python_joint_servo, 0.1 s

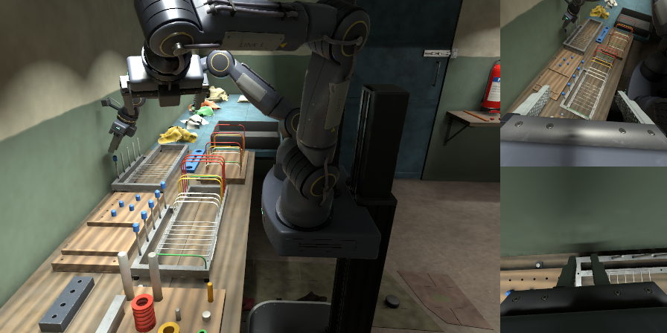R joints -10 54 -10 58 -18 41 10, 733 -175 1026, 50 2 -87, 3 -100 0, 24. L joints 26 -1 -10 76 33 105 -99, 363 349 1308, 28 -71 -64, -93 -37 0, 110. Torso joints 568. Base. Camera 180 951 1445, 4 -92 -39, -100 -4 0
right.servo_j([-0.178, 0.938, -0.168, 1.010, -0.320, 0.719, 0.181])
right.gripper.move(0.024)
left.servo_j([0.451, -0.022, -0.172, 1.332, 0.575, 1.824, -1.722])
left.gripper.move(0.110)
torso.move(0.568)
base.move(0.000, 0.000, 0.000)

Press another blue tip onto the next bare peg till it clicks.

right.servo_j([-0.251, 0.926, -0.181, 1.115, -0.341, 0.653, 0.227])
right.gripper.move(0.027)
left.servo_j([0.451, -0.021, -0.172, 1.332, 0.575, 1.824, -1.722])
